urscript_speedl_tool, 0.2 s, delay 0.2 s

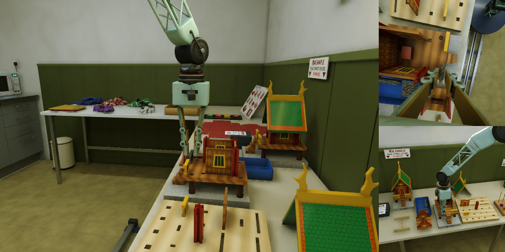R 7 285 835, 0 100 0, -99 0 15, 20. Camera 427, 0 23 97, 100 0 0

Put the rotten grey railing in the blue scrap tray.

speedl(in_tool([0.000, 0.001, 0.004, 0.00, 0.00, 0.00]), a=5)
rq_move(255)
